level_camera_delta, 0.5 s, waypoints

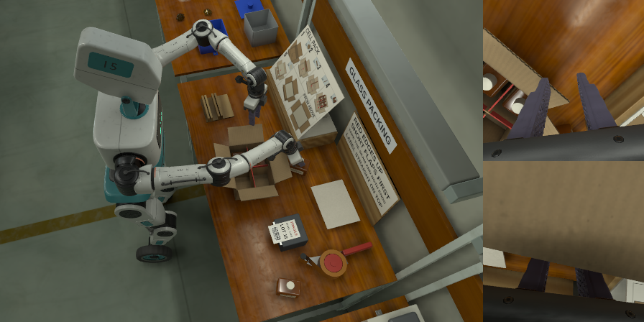R 332 1537 839, 42 90 14, -32 0 95, 29. L 124 1442 991, 4 100 -6, 46 4 89, 39. Base. Camera 2454, 4 88 47, 100 -5 0

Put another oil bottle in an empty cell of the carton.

R506440497500507493471 B500500500
